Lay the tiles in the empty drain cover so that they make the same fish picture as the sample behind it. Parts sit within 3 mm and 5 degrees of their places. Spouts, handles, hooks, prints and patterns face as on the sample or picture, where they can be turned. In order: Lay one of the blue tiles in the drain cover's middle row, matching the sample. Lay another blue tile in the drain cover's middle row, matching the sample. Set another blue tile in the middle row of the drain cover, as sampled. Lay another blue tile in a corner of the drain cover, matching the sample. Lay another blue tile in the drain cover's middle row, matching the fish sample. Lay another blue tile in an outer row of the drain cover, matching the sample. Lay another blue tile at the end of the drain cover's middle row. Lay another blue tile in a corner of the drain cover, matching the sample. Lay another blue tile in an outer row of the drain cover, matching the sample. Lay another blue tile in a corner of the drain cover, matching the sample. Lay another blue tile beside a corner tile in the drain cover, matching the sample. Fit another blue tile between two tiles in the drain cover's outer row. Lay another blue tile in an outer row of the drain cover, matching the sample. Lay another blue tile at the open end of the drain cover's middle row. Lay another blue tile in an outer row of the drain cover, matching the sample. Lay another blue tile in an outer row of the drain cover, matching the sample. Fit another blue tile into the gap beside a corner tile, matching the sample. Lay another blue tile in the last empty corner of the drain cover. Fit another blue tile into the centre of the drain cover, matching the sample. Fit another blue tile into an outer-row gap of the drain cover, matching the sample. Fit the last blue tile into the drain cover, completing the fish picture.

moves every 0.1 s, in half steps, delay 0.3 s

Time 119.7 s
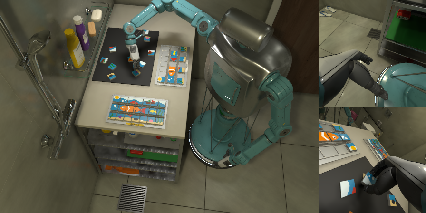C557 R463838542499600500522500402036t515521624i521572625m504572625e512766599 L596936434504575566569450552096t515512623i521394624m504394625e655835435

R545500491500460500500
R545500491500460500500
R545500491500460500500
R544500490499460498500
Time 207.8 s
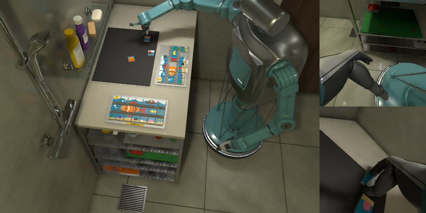C557 R473848626500600500510500600047t515516624i521578626m504578625e539776612 L605936461523575562581450530096t515512623i521394624m504394625e663835445

Rt500503500i500496500m500497500
Rt500505500i500494500m500495500
R500502500t500505500m500495500
Rt500505500i500494500m500495500
Rt500499500i500498500m500495500
Rt500501500i500497500m500499500
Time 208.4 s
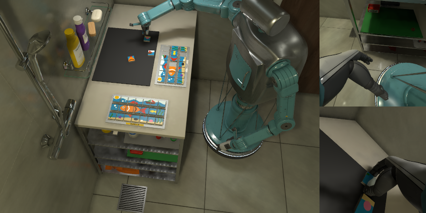C557 R473848626500600500510500600043t515518624i521575626m504576625e539776612 L605936461523575562581450530096t515512623i521394624m504394625e663835445

Rt501506499i500495499m500499499
Rt501511498i500493498m500499499
Rt501511498m500498499
R500498500t501512498i499492498m500496499
R500494500t501511498
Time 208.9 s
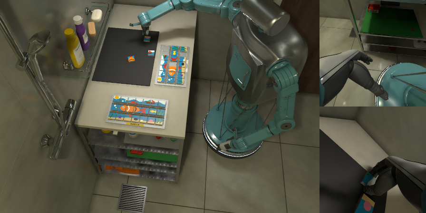C557 R473848626500600500510500600037t515519624i521571626m504572626e539776612 L605936461523575562581450530096t515512623i521394624m504394625e663835445

R500480500
R500464500500498500500
R503458496500486500500
R506462495500474500500e523470538
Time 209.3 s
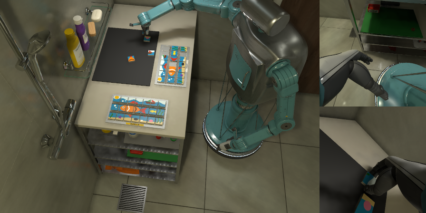C557 R473848626500600500510500600036t515521624i521571625m504572625e539776612 L605936461523575562581450530096t515512623i521394624m504394625e663835445

R513472489500466500500
R514482484500462500500
R516494483499460498500
R514498484499460498500
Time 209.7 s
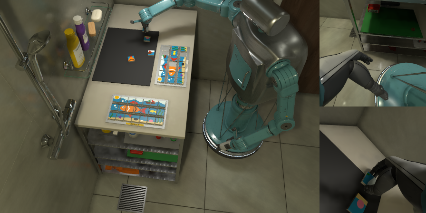C557 R474840625500600500500500600036t515521624i521571625m504572625e542771617 L605936461523575562581450530096t515512623i521394624m504394625e663835445

R514500484500462500500
R516500483500462500500
R517500485500460500500
R515500486500460500500
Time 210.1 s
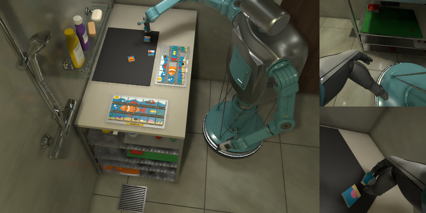C557 R477838622500600500472500596036t515521624i521571625m504572625e548769626 L605936461523575562581450530096t515512623i521394624m504394625e663835445

R514500484500462500500
R514500484497462499500
R516500483497462499500
R517500485500460500500
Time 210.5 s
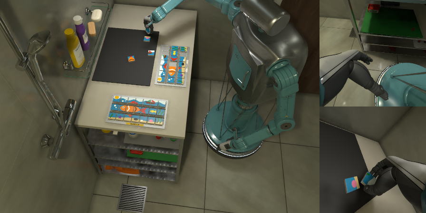C557 R480838618500600501446499584036t515521624i521571625m504572625e555768632 L605936461523575562581450530096t515512623i521394624m504394625e663835445

R514500484500460500500
R514500484500462500500
R514500484500462500500t500511498
R517498485498462501500
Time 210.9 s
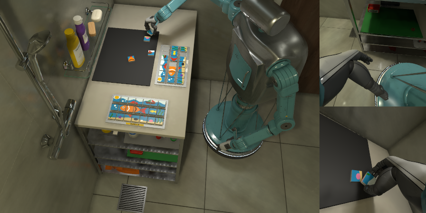C557 R483838615500600500424500565036t515521624i521571625m504572625e561768637 L605936461523575562581450530096t515512623i521394624m504394625e663835445

R516498483498460501500
R514500484500460500500
R514502484499462498500
R515500486499462498500
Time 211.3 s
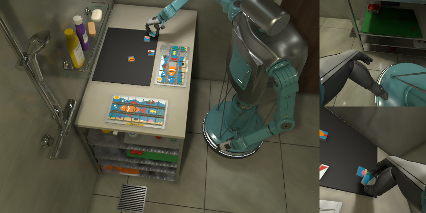C557 R487838611500600500409500542036t515521624i521571625m504572625e567767641 L605936461523575562581450530096t515512623i521394624m504394625e663835445

R516500483500460500500
R516500483500460500500
R516500483500462500500
R514500484498462501500
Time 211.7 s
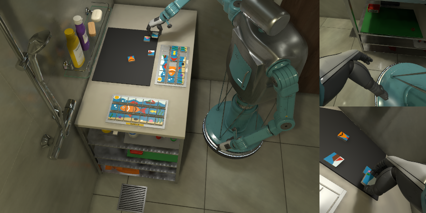C557 R490838608500600500401500514036t515521624i521571625m504572625e572766643 L605936461523575562581450530096t515512623i521394624m504394625e663835445

R514500484500460500500
R515500486500460500500
R514498484500462500500
R514500484500462500500
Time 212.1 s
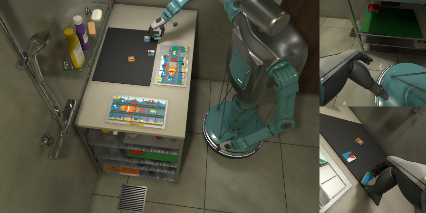C557 R493838604500600500401500485036t515521624i521571625m504572625e576766645 L605936461523575562581450530096t515512623i521394624m504394625e663835445

R516500483499460498500
R517500485499460498500
R514500484500460500500
R514500484500460500500
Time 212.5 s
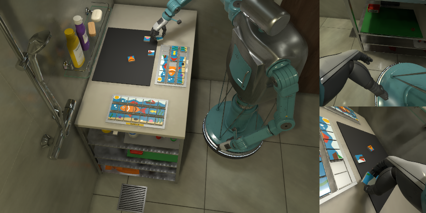C557 R496838601500600500409500458036t515521624i521571625m504572625e577765645 L605936461523575562581450530096t515512623i521394624m504394625e663835445

R514500484500460500500
R516500483500460500500
R516500483500460500500
R516500483500460500500
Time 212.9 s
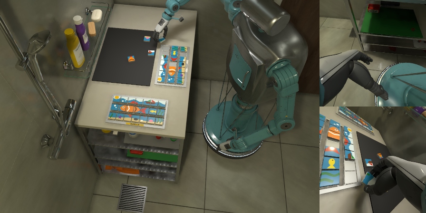C557 R500838598500600500425500434036t515521624i521571625m504572625e577766645 L605936461523575562581450530096t515512623i521394624m504394625e663835445

R514500484500460500500
R514500484500460500500
R514504484500462500500
R514510484500462500500
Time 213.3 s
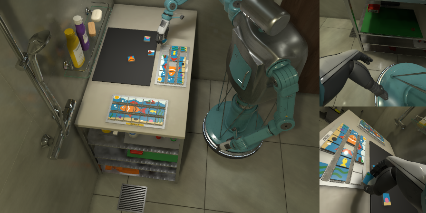C557 R503838594500600500447500415036t515521624i521571625m504572625e574766644 L605936461523575562581450530096t515512623i521394624m504394625e663835445

R514522487500464500500
R511530490500468500500
R505524496500480500500e478500491
hold
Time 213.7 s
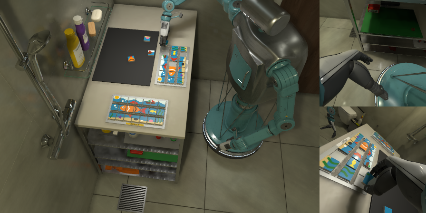C557 R506839591500600500473500404036t515521624i521571625m504572625e571767642 L605936461523575562581450530096t515512623i521394624m504394625e663835445

R500498500
R503500501502500499500
hold
hold
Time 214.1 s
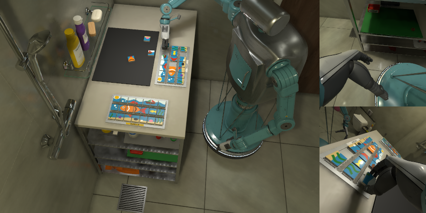C557 R507843589500600499488499401036t515521624i521571625m504572625e567767640 L605936461523575562581450530096t515512623i521394624m504394625e663835445

R500510500
R502522499
R502528499
R500524500
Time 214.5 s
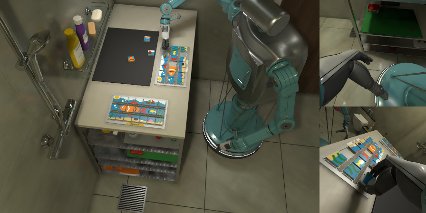C557 R507843590500600500488500401036t515521624i521571625m504572625e567767640 L605936461523575562581450530096t515512623i521394624m504394625e663835445

R500514500
hold
hold
Rt500506500i500496500m500498500
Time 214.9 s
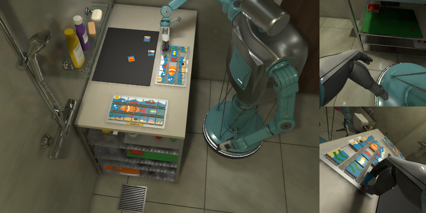C557 R508848589500600500488500401036t515521624i521571625m504572625e565768639 L605936461523575562581450530096t515512623i521394624m504394625e663835445

R501504502t501500500i500500501m500499500
R501502502t500499500i500501500m500501500
R500498500t500499500i500502500m500502500
R500480500t500498500i500502499m500503500
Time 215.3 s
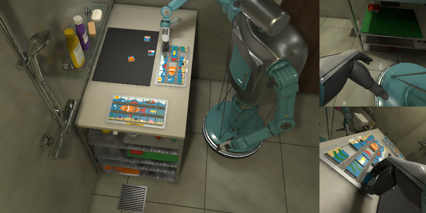C557 R508848589500600500488500401036t515520625i521571626m504572625e565768639 L605936461523575562581450530096t515512623i521394624m504394625e663835445

R497460499500502500500i500503500m500503500
R486452494500514500500
R470458488500526500500i500502500
R452472479500534500500
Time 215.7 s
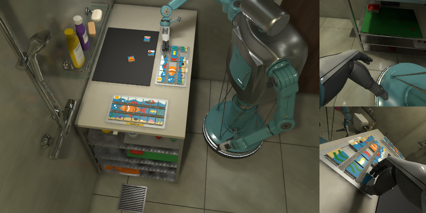C557 R508845589500600500488500401041t515518625i521573625m504574625e566768639 L605936461523575562581450530096t515512623i521394624m504394625e663835445

R440482474500538500500
R435492472500538500500
R435498472500538500500
R435500472501538502500
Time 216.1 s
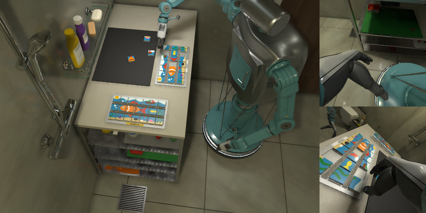C557 R500838586500600500469500405043t515517625i521576625m504576625e566767640 L605936461523575562581450530096t515512623i521394624m504394625e663835445

R435500472499540503500e462492472
R435500472498540501500
R435498472500538500500
R435500472500538500500
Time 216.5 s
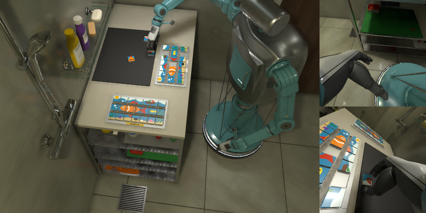C557 R486837580500600500444500417043t515517625i521576625m504576625e558767635 L605936461523575562581450530096t515512623i521394624m504394625e663835445

R435500472501540502500
R435500472501540502500
R437500471500538500500e455492444
R435504472500538500500e457494439
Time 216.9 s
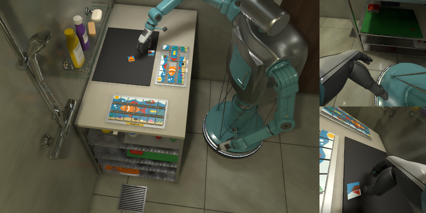C557 R473837574501600500423500436043t515517625i521576625m504576625e549766627 L605936461523575562581450530096t515512623i521394624m504394625e663835445

R436510474501538502500e459498433
R448524476501538502500
R463530483501532502500
R479524493500520500500
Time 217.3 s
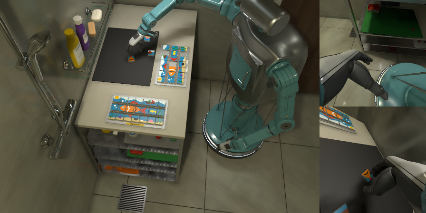C557 R459838568501600500408500460043t515517625i521576625m504576625e540764615 L605936461523575562581450530096t515512623i521394624m504394625e663835445

R492510497
hold
hold
hold
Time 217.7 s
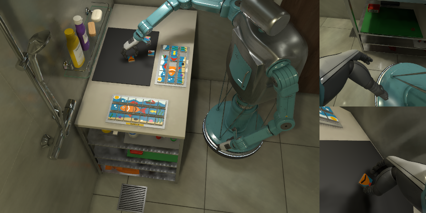C557 R452843565501600500402501478043t515517625i521576625m504576625e534767604 L605936461523575562581450530096t515512623i521394624m504394625e663835445

R498512501t500498500i500502500m501503500
R498524501
R500528500
R500522500
R500512500
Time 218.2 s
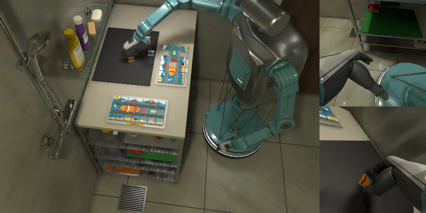C557 R452843565500600500402500478044t515517625i521576625m504576625e534767604 L605936461523575562581450530096t515512623i521394624m504394625e663835445

R500506500
hold
hold
hold
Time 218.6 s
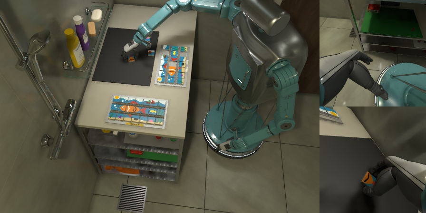C557 R452848565500600500402500478047t515516625i521578625m504579625e534770602 L605936461523575562581450530096t515512623i521394624m504394625e663835445

Rt500506500i500495500m500495500
Rm500490500
Ri500495500m500493500
Rt500505500i500495500m500495500
Rt500502500i500499500m499500500
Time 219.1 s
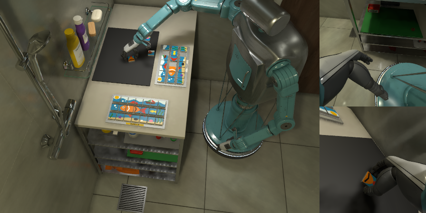C557 R452848565500600500402500478043t515518625i521575625m505576625e533770602 L605936461523575562581450530096t515512623i521394624m504394625e663835445

Rt501506499i500497499m500498499
Rt501510498i500495499m500497499
Rt501511498i500494499m500496499
Rt501511498i500493499m500495499
R500498500t500511498
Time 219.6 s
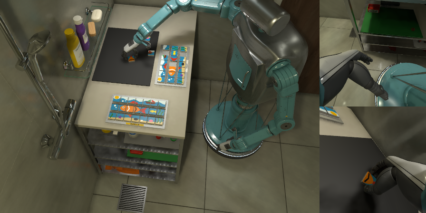C557 R452848565500600500402500478037t515520625i521572625m504572626e533770602 L605936461523575562581450530096t515512623i521394624m504394625e663835445

R500488500
R500470500
R513460498500502500500
R534460497500506500500
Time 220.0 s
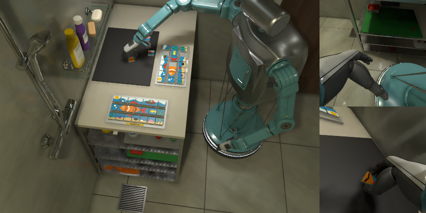C557 R452848565500600500402500478036t515521625i521572625m504572625e534770602 L605936461523575562581450530096t515512623i521394624m504394625e663835445

R560468491500510500500
R585478487500514500500e527470551
R599488485500514500500e528478549
R604496485499514498500
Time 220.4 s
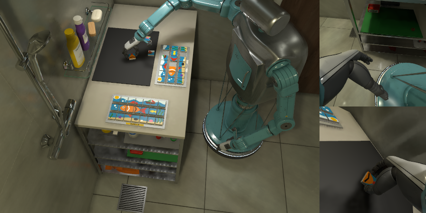C557 R455841565500600500402500480036t515521625i521572625m504572625e535765607 L605936461523575562581450530096t515512623i521394624m504394625e663835445

R606500484499514498500
R606502484499514498500
R606502484501514497500
R603502483501514497500e511502513
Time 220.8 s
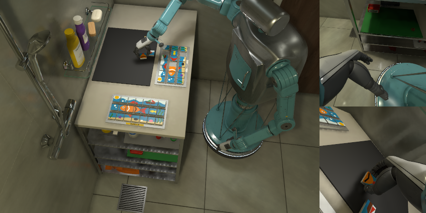C557 R474838562499600500401499489036t515521625i521572625m504572625e541761617 L605936461523575562581450530096t515512623i521394624m504394625e663835445

R603502483500514500500e505502506
R604506485500514500500e500506500
R594518487501514497500
R574530488501512497500
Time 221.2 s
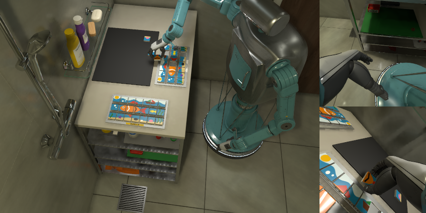C557 R496838559500600500400500500036t515521625i521572625m504572625e546762623 L605936461523575562581450530096t515512623i521394624m504394625e663835445

R549530491499510498500
R522516496
hold
hold
